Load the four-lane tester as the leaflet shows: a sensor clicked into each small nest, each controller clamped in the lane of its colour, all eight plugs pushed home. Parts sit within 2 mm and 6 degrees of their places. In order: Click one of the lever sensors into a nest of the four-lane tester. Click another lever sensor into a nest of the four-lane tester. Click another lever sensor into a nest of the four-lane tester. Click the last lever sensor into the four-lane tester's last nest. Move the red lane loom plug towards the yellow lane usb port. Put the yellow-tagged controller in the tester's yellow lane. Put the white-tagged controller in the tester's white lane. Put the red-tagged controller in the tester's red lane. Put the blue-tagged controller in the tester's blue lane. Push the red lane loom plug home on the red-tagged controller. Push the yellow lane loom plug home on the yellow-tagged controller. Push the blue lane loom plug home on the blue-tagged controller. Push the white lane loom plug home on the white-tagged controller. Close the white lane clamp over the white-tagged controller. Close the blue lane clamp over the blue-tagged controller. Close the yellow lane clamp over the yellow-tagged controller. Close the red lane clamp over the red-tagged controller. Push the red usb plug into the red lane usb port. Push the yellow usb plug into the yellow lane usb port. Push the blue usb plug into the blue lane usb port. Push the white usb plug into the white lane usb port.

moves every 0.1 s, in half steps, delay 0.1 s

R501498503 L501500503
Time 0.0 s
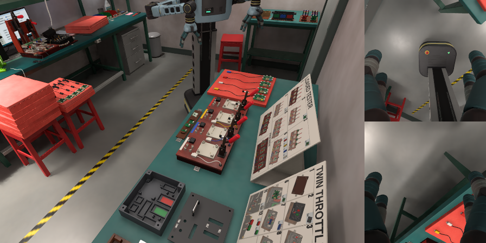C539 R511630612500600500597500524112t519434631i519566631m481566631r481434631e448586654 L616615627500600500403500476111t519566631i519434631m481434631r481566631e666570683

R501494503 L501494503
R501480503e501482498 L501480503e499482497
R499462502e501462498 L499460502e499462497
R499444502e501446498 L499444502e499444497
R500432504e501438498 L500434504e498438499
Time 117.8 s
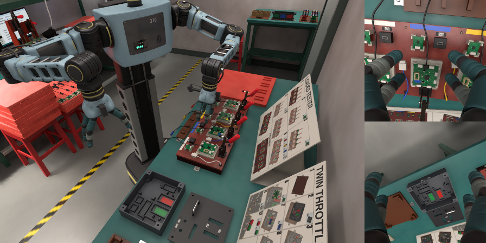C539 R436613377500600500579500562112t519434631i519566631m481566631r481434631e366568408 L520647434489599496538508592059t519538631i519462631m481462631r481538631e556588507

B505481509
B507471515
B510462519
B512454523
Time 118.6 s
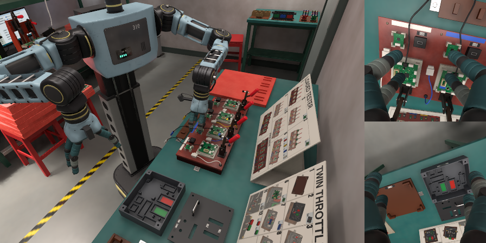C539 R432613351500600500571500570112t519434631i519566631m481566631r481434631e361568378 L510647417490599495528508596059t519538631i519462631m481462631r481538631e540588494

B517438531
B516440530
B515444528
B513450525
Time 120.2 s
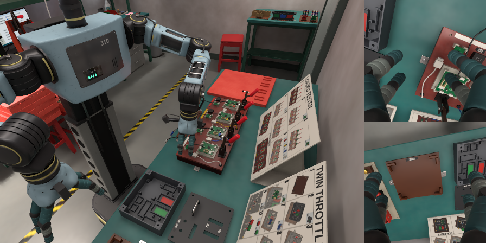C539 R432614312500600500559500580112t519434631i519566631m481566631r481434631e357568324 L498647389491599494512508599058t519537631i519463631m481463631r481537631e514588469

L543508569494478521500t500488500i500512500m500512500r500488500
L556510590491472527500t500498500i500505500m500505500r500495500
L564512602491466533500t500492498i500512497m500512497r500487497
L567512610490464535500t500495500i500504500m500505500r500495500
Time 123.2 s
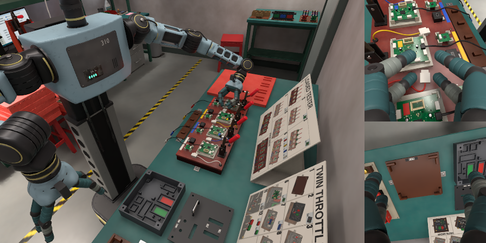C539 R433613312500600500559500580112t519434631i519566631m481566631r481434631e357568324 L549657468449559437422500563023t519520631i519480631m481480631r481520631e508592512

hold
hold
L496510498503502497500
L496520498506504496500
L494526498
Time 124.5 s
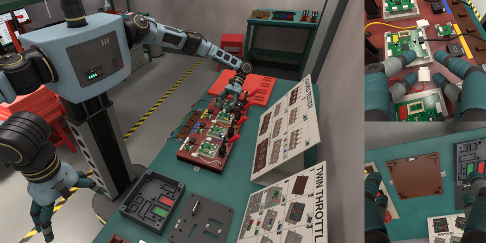C539 R433613312500600500559500580112t519434631i519566631m481566631r481434631e357568324 L548662468450562439423500564019t519518631i519482631m481482631r481518631e508594511

Lt500495500i500505500m500506500r500494500
Lt500495500i500505500m500501500r500499500
Lt500495500i500505500m500501499
Lt500495500i500505500r500500499
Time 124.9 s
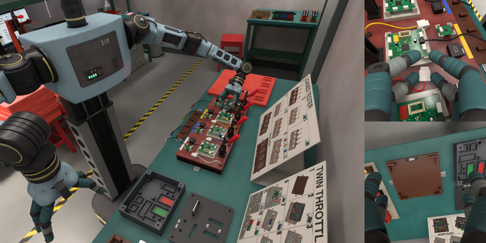C539 R433613312500600500559500580112t519434631i519566631m481566631r481434631e357568324 L548662468450562439423500564006t519511631i519488631m481484632r481516632e508594511

Lt500495500i500505500
Lt500495500i500505500
Li500505500
Lt500494497i500509496m500511496r500489496
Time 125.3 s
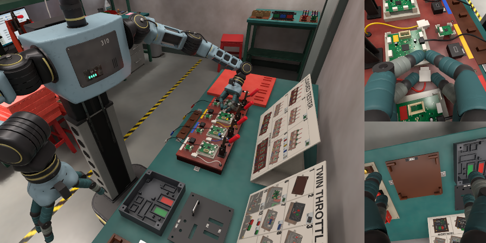C539 R433613312500600500559500580112t519434631i519566631m481566631r481434631e357568324 L548662467450562439423500564000t519506632i519492632m481484631r481516631e508594510

Lt500492495i500513493m500516494r500484494
Lt500498498i500503497m500505498r500494498
hold
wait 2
L500484500503500497500t500499500i500503499
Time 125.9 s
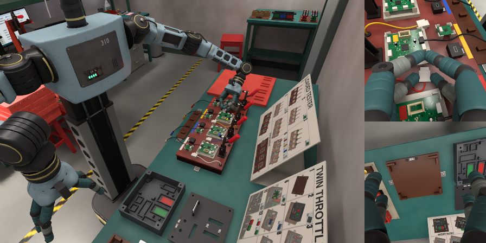C539 R433613312500600500559500580112t519434631i519566631m481566631r481434631e357568324 L548662468450562440423500564000t519506630i519493630m481484631r481515631e508594511

L500468500509498495500t500501500i500501500m500505499r500495499e497466533
L500462500518498488500t500504501i500498501m500505500r500496500
L499466502527496483500t500505500i500497500
L500474500533494477500i500497501m500505500
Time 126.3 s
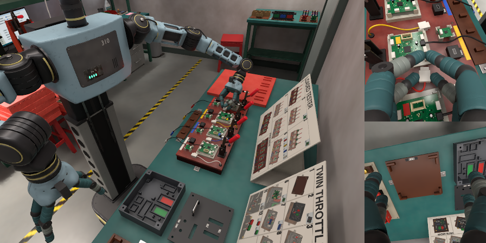C539 R433613312500600500559500580112t519434631i519566631m481566631r481434631e357568324 L549658467452567443423499563000t519508631i519492631m481484631r481515632e507590515

L501480498538494475500t500502500m500506499r500495499
L501486498540492471500m500507499r500494499
L503490499540492471500m500508498r500493498
L503492499540494471500m500508498r500492498
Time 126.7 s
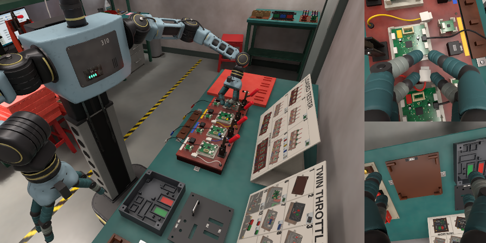C539 R433613312500600500559500580112t519434631i519566631m481566631r481434631e357568324 L549656468467585460420497560005t519511631i519489631m481485633r481515632e505581524

L504492500542494472500m500509497r500491497
L504494500542494472500
L505496498542492472500m500510497r500490497
L504498500542492472500m500511496r500489496
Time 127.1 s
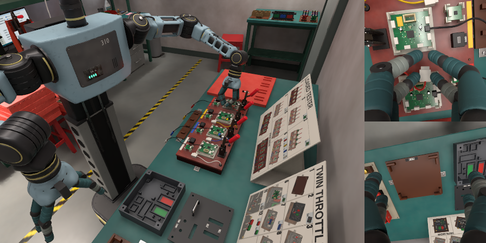C539 R433613312500600500559500580112t519434631i519566631m481566631r481434631e357568324 L550656468482596480417496556006t519511631i519489632m481485633r481515632e504578525

L504498500542494472500
L504498500542494472500m500512495r500488495
L504498500542494472500m500513495r500487495
L506500500543494470500
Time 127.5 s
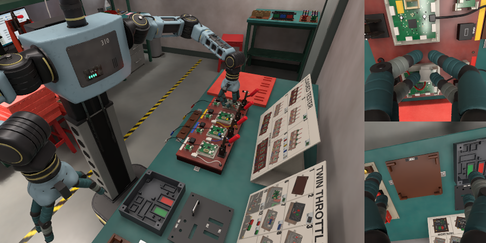C539 R433613312500600500559500580112t519434631i519566631m481566631r481434631e357568324 L551656468495600500415496552006t519511631i519489632m481485632r481515632e505578524

L506500500543494470500m500514494r500486495
L507500503543494470500
L506502502542492472500m500515493r500485494
L505506504539494473500m500516493r500484494e520520456
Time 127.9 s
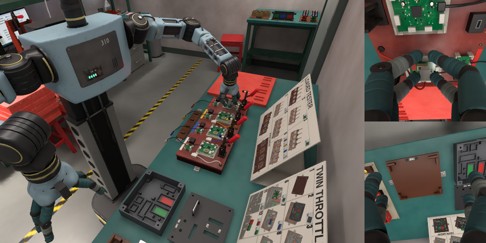C539 R433613312500600500559500580112t519434631i519566631m481566631r481434631e357568324 L553656469511597523413498549006t519511631i519489632m481486632r481515632e508581520

L506508502538494475500
L505512504532496479500m500517493r500483493
L503516503524496484500
Lm500518492r500482492
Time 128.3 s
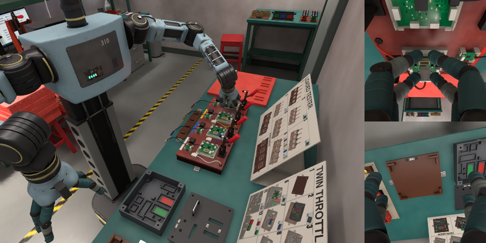C539 R433613312500600500559500580112t519434631i519566631m481566631r481434631e357568324 L555658470522587543411501545006t519511631i519489632m481486632r481515632e511585512

L499508502507500494500r500481492
Lm500519492
Lr500480491
Lm500520491
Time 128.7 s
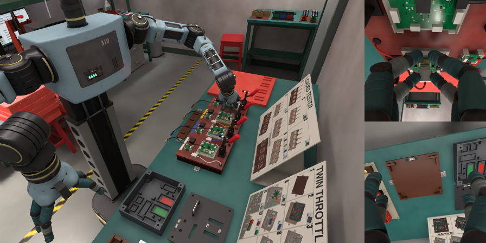C539 R433613312500600500559500580112t519434631i519566631m481566631r481434631e357568324 L555659470525585546411501545006t519511631i519489632m481486632r481514632e511586511

Lr500479491
Lm500521490r500479490
Lr500478490
L498500504m500522490
Lr500477489
Lm500523489
Lm500524489r500476489
Lr500476488
Lm500525488r500475488
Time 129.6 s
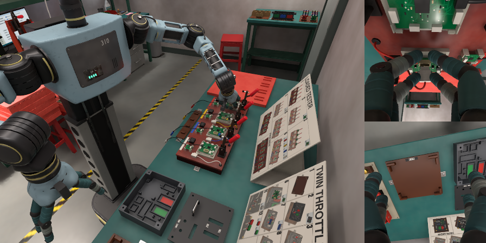C539 R433613312500600500559500580112t519434631i519566631m481566631r481434631e357568324 L555659470525585546411501545006t519511631i519489632m481486632r481514632e511586511

hold
L500500500501500498500m500526487r500474487
L498500499503500497500
L498502499506500496500m500527487
L497504501m500527486r500473486
L499508502
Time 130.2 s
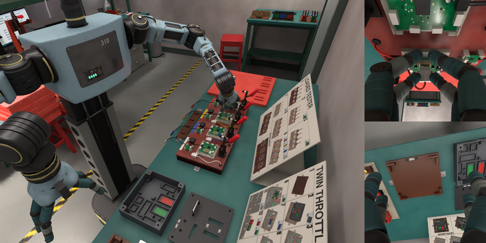C539 R433613312500600500559500580112t519434631i519566631m481566631r481434631e357568324 L555659470526584548411502545006t519511631i519489632m481486632r481514632e511586510

L499510502m500528486r500472486
L499512502m500528485r500472485
L497514501m500529485r500471485
L499514502
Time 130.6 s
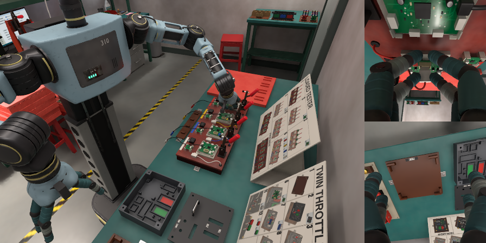C539 R432613312500600500559500580112t519434631i519566631m481566631r481434631e357568324 L555661470526584548411502545006t519511631i519489632m481486632r481514632e511587509

L499516502m500530484r500470484
L500516504
L501516507
L501516507m500531483r500469483
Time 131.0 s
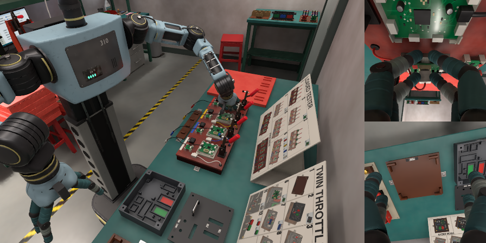C539 R432614312500600500559500580112t519434631i519566631m481566631r481434631e357568324 L555661470527583549411502545006t519511631i519489632m481486632r481514632e511588508

L503518508
Lm500532483
Lm500532482r500468482
Lm500533482
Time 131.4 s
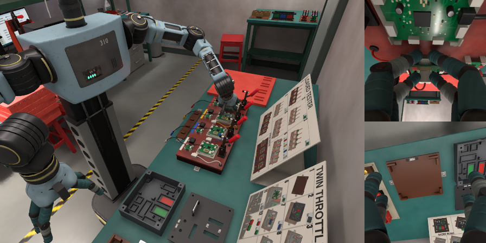C539 R432614312500600500559500580112t519434631i519566631m481566631r481434631e357568324 L555662470527583549411502545006t519511631i519489632m481486632r481514632e511588508

hold
Lm500533481r500467481
Lm500534481
Lt500506500i500494499m500528482r500472483
L500508504492500503500t500511500i500489499m500523484r500477485
L500502504489500506500i500490500m500522485r500479486
L499500502m500521486r500480487
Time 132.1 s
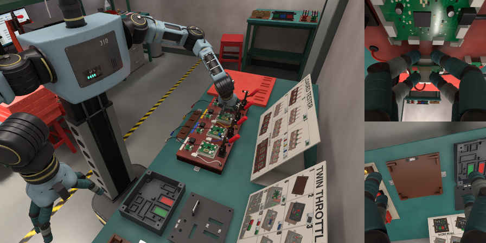C539 R432614312500600500559500580112t519434631i519566631m481566631r481434631e358568324 L555662470527583549411502545015t519516631i519485631m481486631r481514631e511588508

Lm500520488r500481489
Li500499500m500519490r500483490
Lm500518491r500484492
Lm500516492r500485493
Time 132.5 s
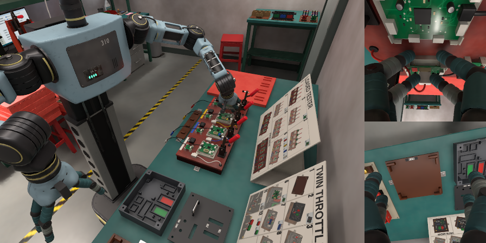C539 R433613312500600500559500580112t519434631i519566631m481566631r481434631e357568324 L555662470525586545411502545027t519522631i519479631m481486628r481514628e511587510

Lm500515493r500486494
Lm500514494r500487495
Lm500513495r500488496
Lm500512496r500490497
Lm500511496r500491497
Lm500510497r500492498
Lm500508497r500493498
Lm500507498r500494499
Lm500506498r500496499
Lm500505499r500497500
Lm500504499r500498500
Lm500502500r500499500
Lm500501500r500500501
Lm500500501r500501500
Lm500499500r500502500
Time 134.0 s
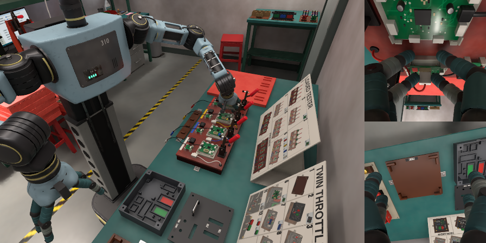C539 R433613312500600500559500580112t519434631i519566631m481566631r481434631e357568324 L555662470524586545411502545027t519522631i519479631m481484630r481516630e511587510

Lm500498500r500502500
Lm500497501r500504501
Lm500497501r500504501
Lm500496501
Lm500496501
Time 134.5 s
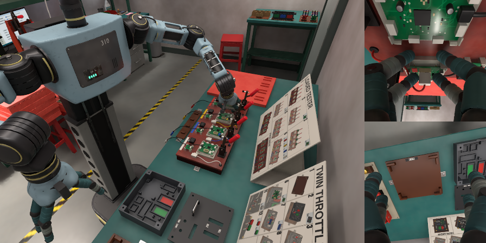C539 R433613312500600500559500580112t519434631i519566631m481566631r481434631e357568324 L555662470524586545411502545027t519522631i519479631m481482630r481520631e511587510

Lm500496501
Lm500496501
hold
Lm500497500
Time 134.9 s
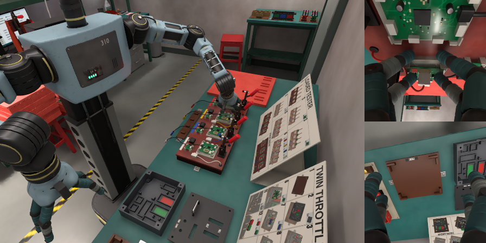C539 R433613312500600500559500580112t519434631i519566631m481566631r481434631e357568324 L555662470524586545411502545027t519522631i519479631m481479631r481521631e511587510

Lm500497500
hold
L497498501498500499500
L495488496496500494500
L491476490494500489500
L482462486489506489500
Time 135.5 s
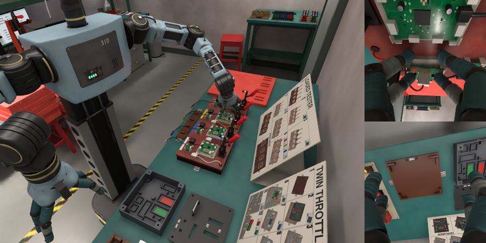C539 R433613312500600500559500580112t519434631i519566631m481566631r481434631e357568324 L554662469526586544411504545027t519522631i519479631m481478631r481521631e511587510

L471456482487514495500m500500501
L463458485487522505500m500501500
L459466490488528514500
L459474494489530521500
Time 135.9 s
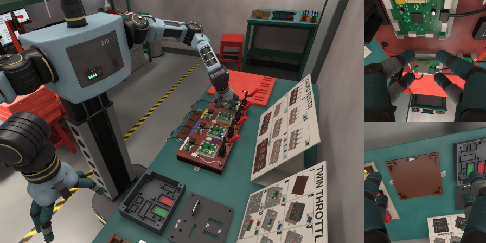C539 R433613312500600500559500580112t519434631i519566631m481566631r481434631e357568324 L550655466531588536415509552027t519522631i519479631m481477631r481521631e509584515

L462478497492530525500m500501500
L468482498494524521500
L475486498495518517500
hold
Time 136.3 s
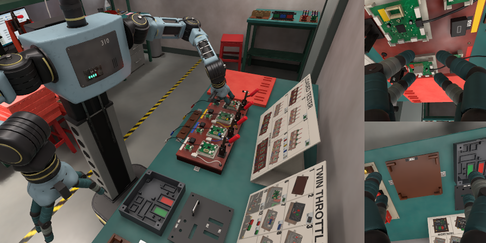C539 R433613312500600500559500580112t519434631i519566631m481566631r481434631e357568324 L544652465525593527424501565027t519522631i519479631m481478631r481521631e507580521

L491496501498506506500
hold
hold
hold
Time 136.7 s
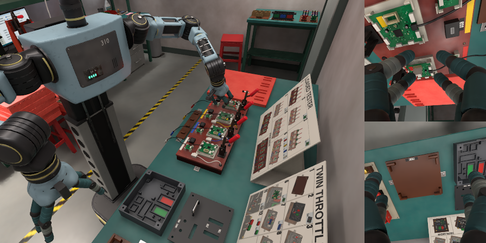C539 R433613312500600500559500580112t519434631i519566631m481566631r481434631e357568324 L543651465523594525426500567027t519522631i519479631m481478631r481521631e507579521

L494500498499506502500t500495500i500505500m500505500r500495500
L490498494500516504500
L483498489499526508500t500495500i500505500m500505500r500495500
L480498485498536510500t500495500i500505500m500505500r500495500
L477498482497542514500t500497499i500505498m500505498r500495498
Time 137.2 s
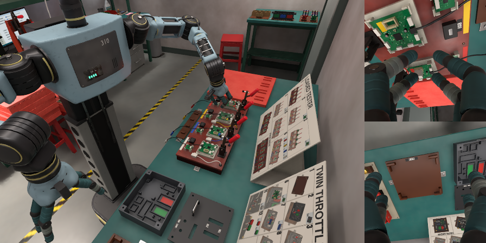C539 R433613312500600500559500580112t519434631i519566631m481566631r481434631e357568324 L542651464523595523432499573017t519517631i519483631m481483631r481516631e506579522

L476498479497544514500t500489496i500517493m500517493r500483493
L476498479497546514500t500497499i500506498m500506498r500494498
L475500481497546514500t500491497i500513495m500513495r500487495
L475500481497546514500t500501501i500498501m500499501r500501501
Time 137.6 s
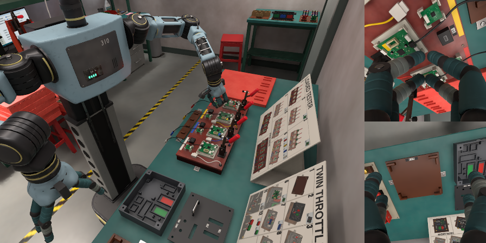C539 R433613312500600500559500580112t519434631i519566631m481566631r481434631e357568324 L538651460520597516452496588000t519510629i519494628m481493628r481507628e506578523

L475498481497546514500t500504502i500493503m500494503r500507503
L478498480497548514500i500492504r500507503
L478498480497548514500
L480498481496548516500
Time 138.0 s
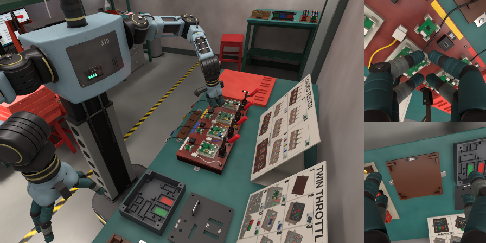C539 R433613312500600500559500580112t519434631i519566631m481566631r481434631e357568324 L534651457516598510476494597007t519512631i519489630m481489630r481512630e506578523

L480498481496546516500e504494495
L480498481497546514500
L480498481497546514500
L480500479497546514500
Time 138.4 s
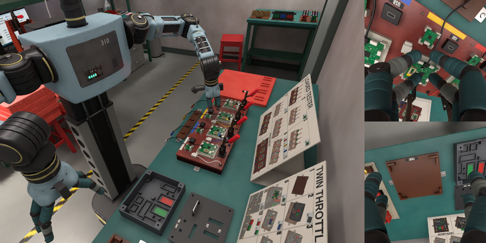C539 R433613312500600500559500580112t519434631i519566631m481566631r481434631e357568324 L531651454510599504503495600009t519513631i519487631m481487631r481513631e506577523

L482502482497546514500
L484508481497546514500
L483516482497542514500
L488530487498532510500
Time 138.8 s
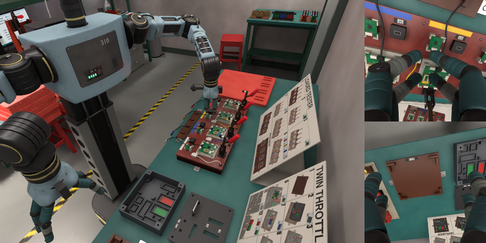C539 R433613312500600500559500580112t519434631i519566631m481566631r481434631e357568324 L528652450504600501528498596009t519513631i519487631m481487631r481513631e507578521

L492538493
L496532498
L497518501
hold
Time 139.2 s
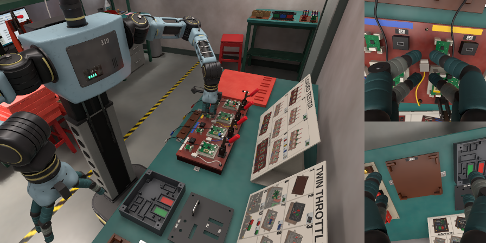C539 R433613312500600500559500580112t519434631i519566631m481566631r481434631e357568324 L527657449500600500538500592009t519513631i519487631m481487631r481513631e508580520

hold
hold
L497500501500502500500
hold
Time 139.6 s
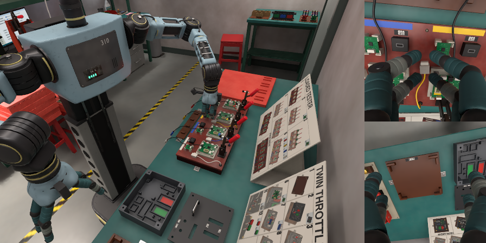C539 R433613312500600500559500580112t519434631i519566631m481566631r481434631e357568324 L527658449500600500538500592009t519513631i519487631m481487631r481513631e508580520

hold
hold
L500512500500496500500
L501524498500494500500
L501532498500494500500
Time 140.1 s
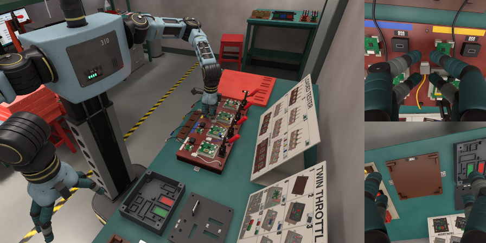C539 R433613312500600500559500580112t519434631i519566631m481566631r481434631e357568324 L527658449500600500539500592009t519513631i519487631m481487631r481513631e508581519

L500530500
L498520499
hold
hold
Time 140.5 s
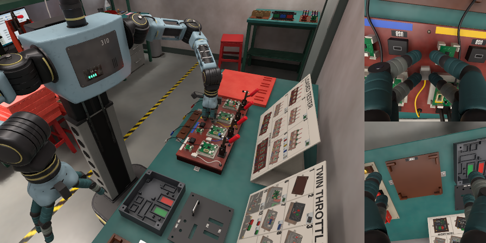C539 R433613312500600500559500580112t519434631i519566631m481566631r481434631e357568324 L527663448500600500536500593009t519513631i519487631m481487631r481513631e508583518

hold
L499500502t500496500i500505500m500505500r500495500
hold
Lt500496500i500506500m500505500
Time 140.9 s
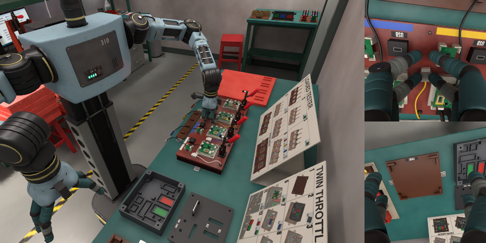C539 R433613312500600500559500580112t519434631i519566631m481566631r481434631e357568324 L527663448500600500536500593006t519511631i519489631m481489631r481512631e508583518

Lt500496500i500506500m500505500r500494500
Lt500496501m500506500r500494500
Lt500497500i500501499m500503499r500497499
Lt500494496i500511494m500511494r500489494
